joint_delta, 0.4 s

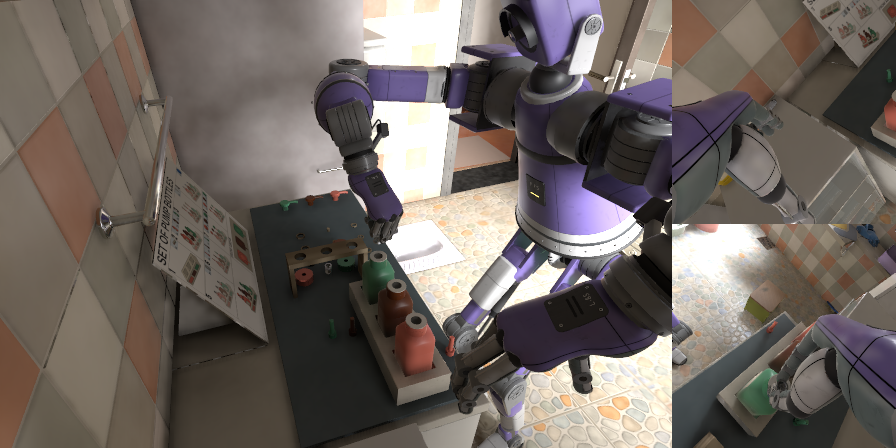R joints 120 33 -90 104 108 -69 -32, 432 -12 1022, 2 -18 -98, -18 97 -19, 4, tips 15 33 124, 16 59 126, 7 44 63, -10 43 56. L joints 112 80 -64 95 99 -76 -12, 492 393 1124, 0 0 -100, -89 46 0, 96, tips 15 12 123, 21 -106 124, 4 -106 125, -13 -107 122. Torso joints 436. Base. Camera 744 548 1497, -30 -76 -57, -92 40 -5

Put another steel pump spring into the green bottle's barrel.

R499468484485460524570496t501511497i502489496m500500500r500500500 L500501500500501500499500 B500500500
